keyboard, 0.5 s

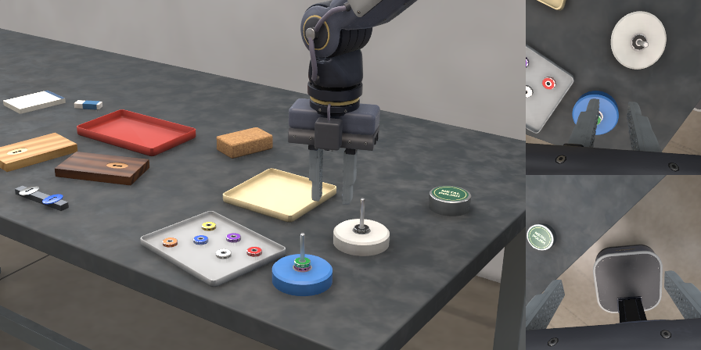R 461 348 1260, 0 100 0, 96 0 28, 110. L 89 484 1065, 0 100 0, 96 0 -28, 30. Camera 591, 0 40 92, 100 1 0

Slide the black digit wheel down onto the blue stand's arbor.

L> d44 f6 w53
